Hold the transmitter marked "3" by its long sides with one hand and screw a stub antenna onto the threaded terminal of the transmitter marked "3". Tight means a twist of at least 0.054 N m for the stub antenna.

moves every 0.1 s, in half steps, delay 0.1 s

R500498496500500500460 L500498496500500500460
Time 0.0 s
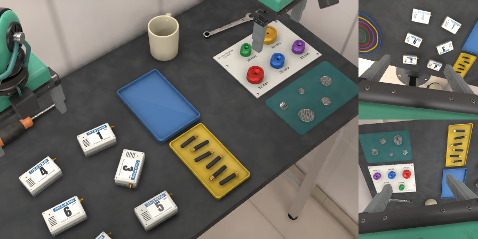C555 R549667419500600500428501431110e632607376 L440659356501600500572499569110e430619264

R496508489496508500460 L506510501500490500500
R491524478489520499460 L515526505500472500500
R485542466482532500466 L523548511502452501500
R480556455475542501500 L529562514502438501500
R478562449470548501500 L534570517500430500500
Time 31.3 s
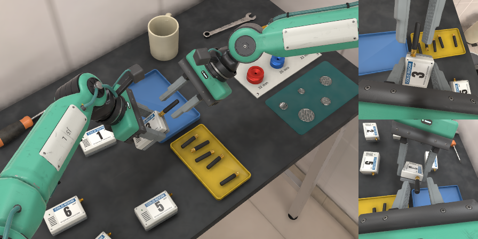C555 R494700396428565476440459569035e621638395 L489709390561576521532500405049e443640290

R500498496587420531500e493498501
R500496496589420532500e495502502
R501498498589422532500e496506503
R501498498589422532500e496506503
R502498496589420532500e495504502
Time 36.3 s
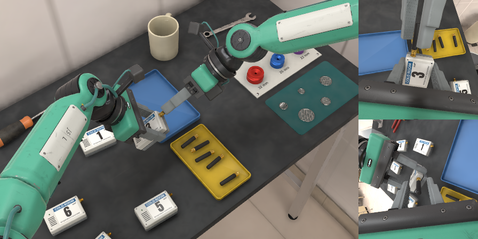C555 R494700396427564475527560575035e615622391 L489709390562576521532500405049e443640290

R502500496565442523500
R502500496582428529500
R502498496585424531500
R502498496583426531500
R502498496583426531500
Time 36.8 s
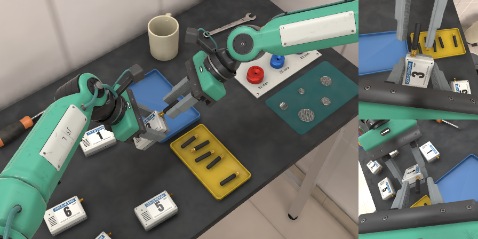C555 R494700396428565476476510597035e619630393 L489709391561576521532500405049e443640290

R502498496583426530500
R502498496585426531500e502522505
R500496496585424531500e496506503
R500496496583424530500e495502502
R499498497583424530500e495502502
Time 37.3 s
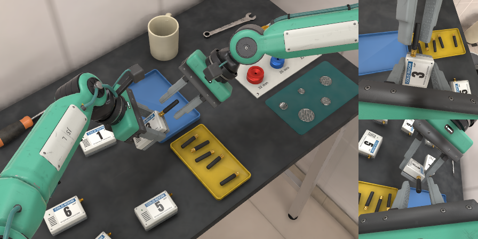C555 R494700396428565476432439540035e622638395 L489709391562576521532500405049e443640290

R499498497584424532500e495504502
R499496497584424532500e495502502
R502498496585426531500e495502502
R502498496585426531500e495502502
R500498496583426530500e496504503
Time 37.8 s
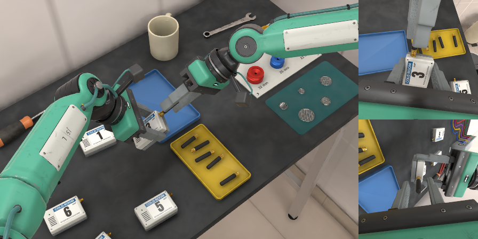C555 R494700396427564475452427451035e622638395 L489709391562576521532500405049e443640290

R499498497585426531500e496506503
R499498497585424531500e495502502
R502498496585424531500e495504502
R499496497585424531500e495502502
R500496496585426531500e495502502
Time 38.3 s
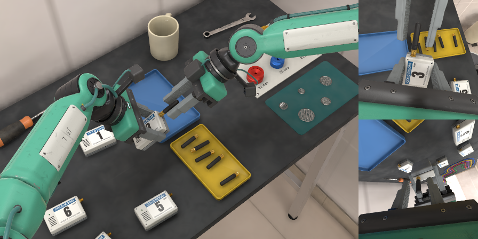C555 R494700396428564475527493404035e622638395 L489709391562576521532500405049e443640290

R500498496579430530465e495502502
R502498496551456518500
R501498498519484507500
hold
R500498496495506497500
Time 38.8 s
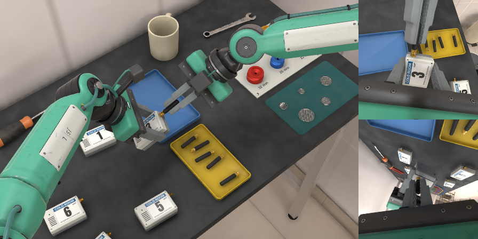C555 R494700396427564475562546437009e622639395 L489709390562576521532500405049e443640290

R500498496464532487500
R500496496432560476500
R499496497415576469500
R499496497411578468500
R501498498411578468500e482474496
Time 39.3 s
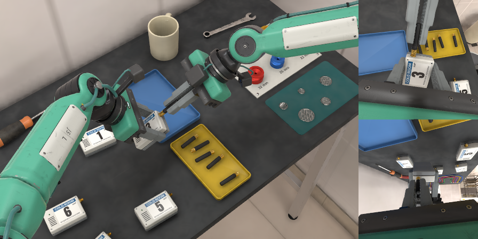C555 R494700396427564476536506407008e620633394 L489709391562576521532500405049e443640290

R501498498411580468500e487488498
R501498498411580468500e495500502
R501498498411580468500e495502502
R501498498411580468500e493500501
R499498497411578468500e493500501
